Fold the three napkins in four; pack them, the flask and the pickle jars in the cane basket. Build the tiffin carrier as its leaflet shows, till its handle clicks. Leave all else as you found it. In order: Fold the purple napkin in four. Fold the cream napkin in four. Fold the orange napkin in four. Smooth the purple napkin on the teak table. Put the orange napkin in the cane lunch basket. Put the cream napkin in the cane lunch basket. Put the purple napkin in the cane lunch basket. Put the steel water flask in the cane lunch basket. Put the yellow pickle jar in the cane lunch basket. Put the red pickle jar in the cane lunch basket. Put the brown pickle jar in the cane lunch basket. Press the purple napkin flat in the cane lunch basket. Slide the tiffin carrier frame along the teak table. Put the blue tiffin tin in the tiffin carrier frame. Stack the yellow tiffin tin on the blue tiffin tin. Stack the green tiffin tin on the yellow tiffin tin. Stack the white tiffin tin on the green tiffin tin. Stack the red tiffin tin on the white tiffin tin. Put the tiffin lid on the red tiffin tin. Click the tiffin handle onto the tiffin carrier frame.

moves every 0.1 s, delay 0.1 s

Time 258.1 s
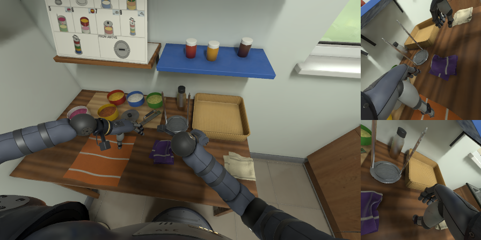C552 R515639322500600500557500582042t515518624i521575625m504576625r487576621l472578610e559626257 L445639330501600500424501435096t515512623i521397625m504395625r487394622l472399604e369567265 E508552

Lr500499500l500498499 B502500511
B504500523
B506500536
R499500501 L499501500 B508500547
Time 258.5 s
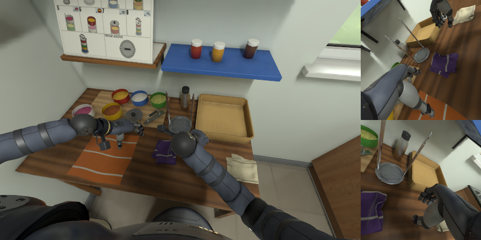C552 R515639322500600500557500582042t515518624i521575625m504576625r487576621l472578610e558626257 L445639330501600500424501435096t515512623i521399626m504394625r487393621l472396602e368567265 E508552

B510500557
R499500500 L499500499 B511501564
R499500500 B512501570
L499500500 B512501574
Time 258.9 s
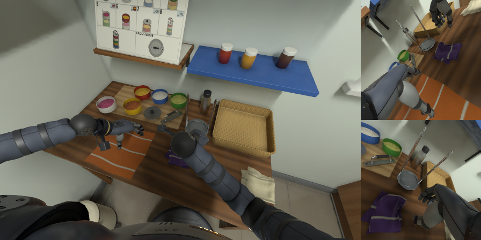C552 R515639322500600500557500582042t515518624i521575625m504576625r487576621l472578610e558626257 L445639330501600500424501435096t515512623i521399626m504394625r487393621l472396602e368567264 E508552

L499500500 B513501577
B513501577
B513501575
B512501571
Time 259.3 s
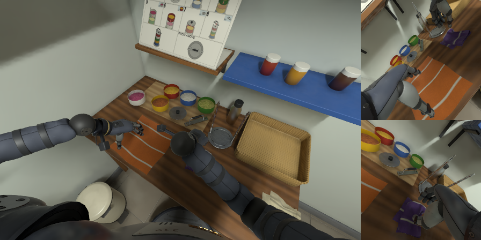C552 R515639322500600500557500582042t515518624i521575625m504576625r487576621l472578610e558626257 L445639330501600500424501435096t515512623i521399626m504394625r487393622l472396602e368567264 E508552

B511501565
B510501558
B508501549
L501500500 B506501538
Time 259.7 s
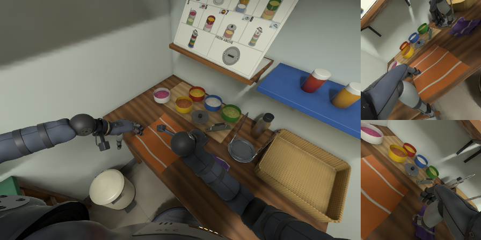C552 R515639322500600500557500582042t515518624i521575625m504576625r487576621l472578610e558626257 L445639330501600500424501435096t515512623i521399626m504394625r487393622l472396602e369567264 E508552

B505500526
L502499500 B503500515
R502500499 L502499501500501501500
hold
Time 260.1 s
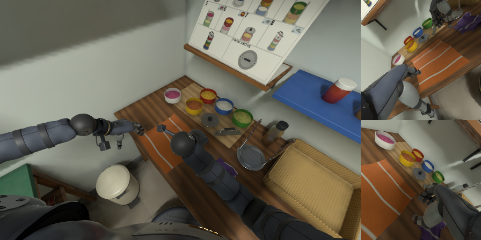C552 R515639322500600500557500582042t515518624i521575625m504576625r487576621l472578610e559626257 L445639330501600500424501435096t515512623i521399626m504394625r487393622l472396602e369567265 E508552

L501500499500500500500
hold
hold
hold
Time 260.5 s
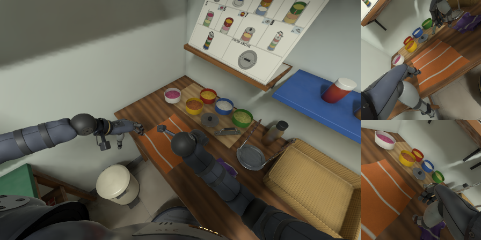C552 R515639322500600500557500582042t515518624i521575625m504576625r487576621l472578610e559626257 L445639330501600500424501435096t515512623i521399626m504394625r487393622l472396602e369568265 E508552

R499503501500501500500 L503502505t500498501i500499500m500501501r500503500l500502501
R497506502500502500500 L507504511500501500500t500493502i500501500m500503500r500506500l500504502
R495508502500503500500 L509505515t500496501m500505500l500503502
R494508503500504500500 L509506517500501500500t500496501m500502500r500506500l500504502
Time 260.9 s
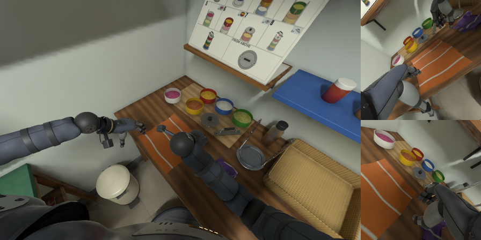C552 R514641322500600500559500581042t515518624i521575625m504576625r487576621l472578610e557626256 L447641334501600500423501436095t515508624i521400626m504397625r487398622l472399604e371572268 E508552

R494509503500504500500e495499502 L510507517500502500500t500493502i500503501m500503501r500504500
R495509502500504500500e498498505 L511507518t500496500i500504500m500505500r500505500l500502501
R495510503500504501500e498498506 L511507519500501501500m500504500r500505500l500504502
R494511503499504501500e497498506 L512507520500502501500t500497499i500506499m500507500r500505500l500505502
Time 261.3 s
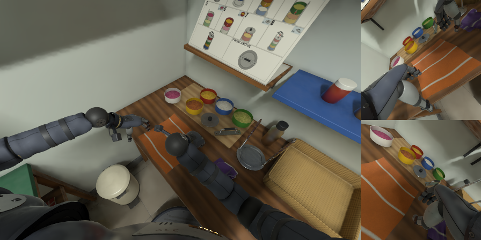C552 R511645324500600500564500577042t515518624i521575625m504576625r487576621l472578610e555625258 L452644342500600500422500438085t515502625i521404626m504402625r487404621l472402606e376580274 E508552

R493511503499504500500e496497506 L512508521t500498500i500500499m500501500r500503500l500504502
R493511504500504500500e496496506 L512508522500502500500t500495501i500501500m500503500r500503500l500503501
R493511504500504500500e497496508 L512508522t500498500i500502500m500502500r500503500l501507502
R494511503500504500500e499496510 L513508522500502500500t500491499i500510500m500511500r500509500l501510502
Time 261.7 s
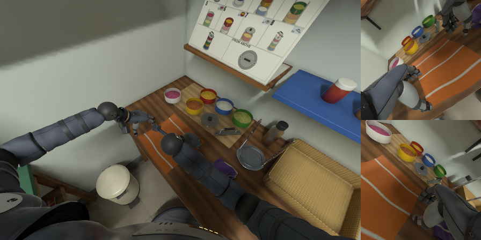C552 R508651325500600499569501573042t515518624i521575625m504576625r487576621l472578610e554624261 L457648351500600499420499440078t515499625i521406626m504405626r487408621l472408608e384587281 E508552

R496512503500503500500e501496508 L513508522i500511500m500512500r500511500l500509501
R497513502500502500500e502497505 L513508522500502501500t500491500i500511500m500512500r500512500l500506500
R498514501e503498504 L513509522t500489500i500511500m500511500r500505500l500504500
R499514501e504499503 L513509521501501500500t500497500i500501500m500501500r500503500
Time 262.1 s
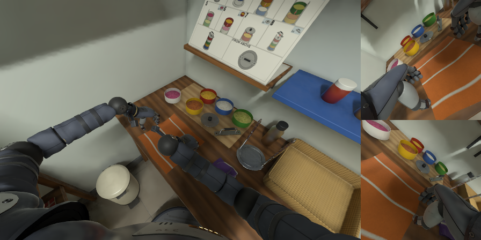C552 R506656326500600499571501570042t515518624i521575625m504576625r487576621l472578610e554623264 L463651361499600499418499442054t515489625i521420626m504419626r487421622l473418609e393592289 E508552

R499513502e504499503 L512512517501501500500t500492499i500503499m500501499r500503500l500504500
R499513501e503499503 L512516512t500497500i500503500m500503500
R499512501e503498503 L512517510t500496500m500505500
R500511500e504498503 L511517509t500497500m500502500
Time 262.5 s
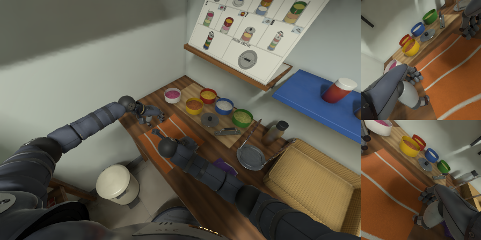C552 R506662327500600499571501570042t515518624i521575625m504576625r487576621l472578610e556622265 L468658367499600499418499443044t515483624i521424625m504423625r487423622l473422609e401596293 E508552

R500510500e504498503 L508517506t500499500m500502500
R500510500e504499503 L505518503m500501500
R500509500e502499501 L502517502t500501500
R500508500e501500499 L500515500
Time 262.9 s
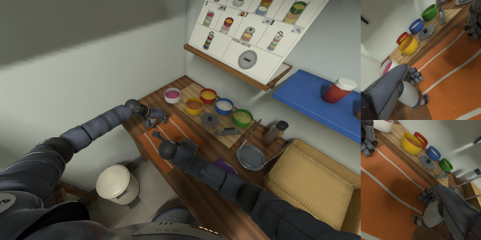C552 R506666327500600499571501570042t515518624i521575625m504576625r487576621l472578610e557621266 L471665369499600499418499443042t515481624i521425626m504424625r487423622l473422609e406599294 E508552

R500505499 L501508499
L500503499
hold
hold
R500500500
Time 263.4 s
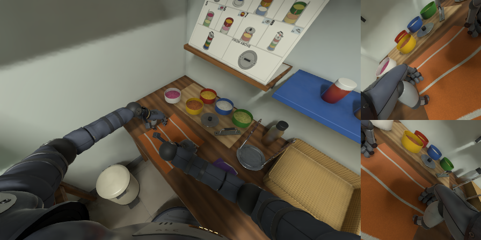C552 R506668327500600499571501570042t515518624i521575625m504576625r487576621l472578610e557621266 L471668369499600500418499443043t515482624i521425626m504424625r487423622l473422609e407600294 E508552

R500501500 L500501500
R500502500 L500503500
R500502500 L500504500
R500502500 L500505499i500499500
hold
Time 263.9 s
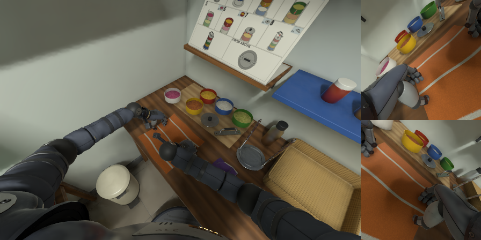C552 R506668327500600500571500570042t515518624i521575625m504576625r487576621l472578610e557622266 L471668370500600500418500443042t515482624i521426625m504425625r487423622l473422609e407600295 E508552

R500502500 Lm500499500
R500503500 L500505500
Rt500504500i500496500m500496500r500496500l500497500 Lt500496500i500503500m500503500r500504500l500504500
Rt500505500r500495500l500496500 Lt500495500i500504500m500504500r500505500l500505500
Ri500495500m500496500 L499506499r500505500l500505500
Rt500504500i500495500m500496500r500495500l501496500 L499506499t500495500i500504500m500504500r500505500l500505500
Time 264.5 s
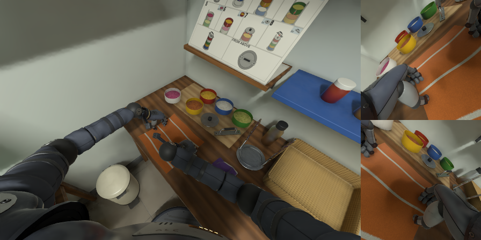C552 R506668327500600500571500570037t515521624i521573625m504572625r487572621l472575609e556622266 L471668370500600500418500443037t515480624i521428625m504428625r487427622l472426609e407600295 E508552

Rt500504500i500495500m500496500r500495500l501496500 Li500504500m500504500r500505500l500505500
Ri500495500m500496500r500495500l500495500 Lt500495500i500504500m500504500r500505500l500505500
Rt500504500i500495500m500496500r500495500l500496500 Lt500495500i500504500m500504500r500505500l500505500
Rt500504500i500495500m500496500r500495500l500495500 L499505499t500495500i500504500m500504500r500505500l500505500
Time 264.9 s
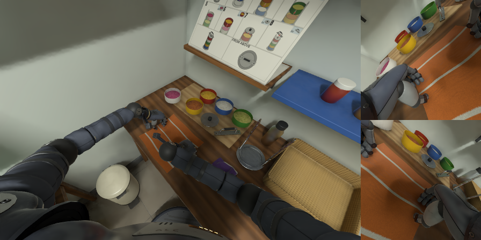C552 R506668327500600500571500570029t515524624i521569625m504568625r487567621l472570610e557622266 L471668370500600500418500443031t515478625i521431625m504432625r487433622l472432609e407600295 E508552

Rt500504500i500495500m500496500r500495500l500495500 Lt500494500i500504500m500504500r500505500l500505500
Rt500505500i500495500m500496500r500495500l500494500 Lt501494500i500504500m500504500r500505500l500505500
Rt500505500i500494500m500496500r500495500l500494500 Lt501493499i500504500m500504500r500505500l500505500
Rt500505500i500494500m500496500r500495500l500494500 Lt501492499i500504500m500504500r500505500l500505500
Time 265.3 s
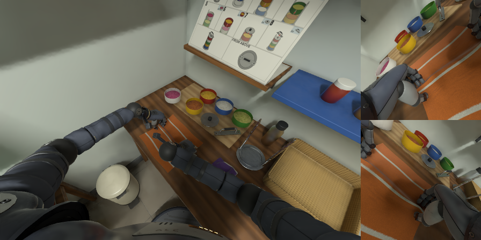C552 R506668327500600500571500570020t515528624i521564626m504563625r487561621l472564610e557622266 L471668370499600500418499443023t514474625i521435625m504437625r487439622l472438609e407600295 E508552

Rt500505500i500494500m500496501r500495500l500494500 Li500505500m500504500r500505500l500505500
Rt500505500i500494500m500496501r500495500l500494500 Lt500495500m500504500r500505500l500505500
Rt500505500i500494500m500495500r500495500l500494500 Lt500496500i500505500m500504500r500505500l501505500
Rt500505500i500493500m500494500r500495500l500494500 Lt500496500i500505500m500504500r500505500l501505500
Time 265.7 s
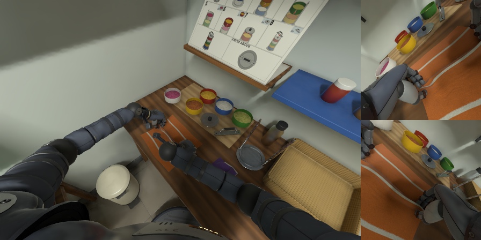C552 R506668327500600500571500570009t515534625i521557626m504558626r487555622l472556610e556622266 L471668370500600500418500443011t515467624i521440625m504442625r487445622l472444609e407600295 E508552

R500503500t500506500i500493500m500494500r500495500l501494500 Lt500495500i500505500m500504500r500505500l500505500
Rt500506500i500493499m500495500r501495500l501495499 L499506500t500495500i500505500m500505500r500505500l500505500
Rt500507499i500493498m500494499 Lt500495500i500505500m500505500r500504500
Rt500503499m500493499 Lt500493500i500506500m500505500
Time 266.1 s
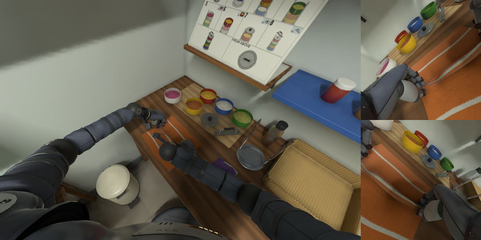C552 R506668327500600500571500570000t515537626i522551626m504553626r487549622l473549609e556622267 L471668370500600500418500443004t515465625i521445626m504446626r487451622l472450609e407600295 E508552

Rt500508497i499495498m501497498r500499500 Li500506499m500506499
Rt501514496i498492497m501497498 Lt500497499i500507498m500501499
Rt501520493i498490496m501496497 Lt500488496m500504498
L497506499t501482494i499509497m500505498
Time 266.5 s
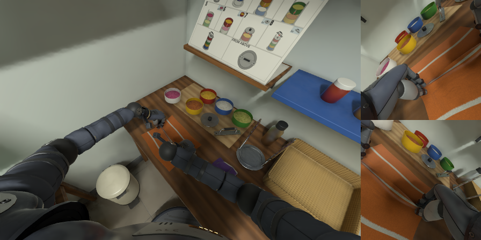C552 R506668327500600500571501570000t515537625i521551626m504551625r488547622l473549609e556622266 L471668370500600500418500443002t515465626i521448626m504447626r487453622l472451609e407600295 E508552

Lt502478493i499510496m500507498
R501503500
Lt502480493m501506497
hold
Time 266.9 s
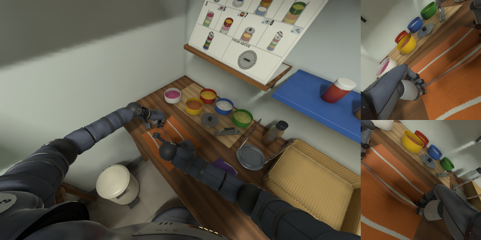C552 R506668327499600500571501570000t515538625i521551626m504551625r488547622l473549609e556622266 L471668370500600500418500443000t515462625i522448626m504448626r487453622l472451609e407600295 E508552

R501504500 Li498511496
hold
Rt501519494i499489496
hold
R501503500499500500500
R501504500 L498507500
hold
L498506500
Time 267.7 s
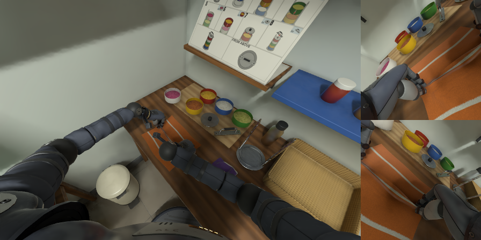C552 R506668327499600499571501570000t515539625i522551626m504550625r488547622l473549609e556622266 L471668370500600500418500443000t515462625i522448626m504448626r487453622l472451609e407600295 E508552

hold
hold
R501503500
hold
hold
R501504500
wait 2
Re505497507
Re512489520
R501504501e515481528
